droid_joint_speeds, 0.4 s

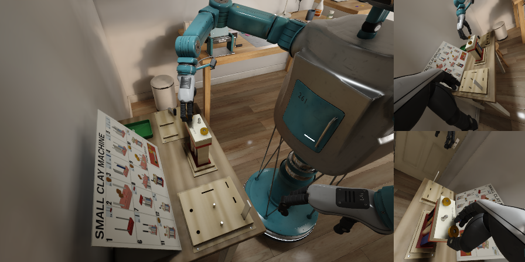R joints 115 52 -108 104 106 -47 -12, 514 -170 205, 0 -1 -100, 51 86 -1, 37, tips 15 20 124, 24 72 126, 6 72 125. L joints 81 85 -57 129 99 -66 -1, 400 281 253, 1 0 -100, -69 72 0, 84, tips 15 3 124, 21 -96 125, 4 -96 125. Torso joints 284. Base. Camera 658 340 667, -22 -65 -72, -94 35 -3

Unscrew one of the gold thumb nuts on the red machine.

[0.36, -0.12, -0.35, 0.50, -1.35, -0.19, 2.61, 0.61, 0.000, 0.000, 0.000, 0.000, 0.000, 0.000, 0.003, 0.000, 0.000, 0.01, 0.00, 0.01, 0.00, 0.01, -0.01, 0.00, 0.12, 0.000, 0.000, 0.000, 0.000, 0.000, 0.000, 0.000, 0.000, 0.000, -0.004, 0.000, 0.000, 0.000]
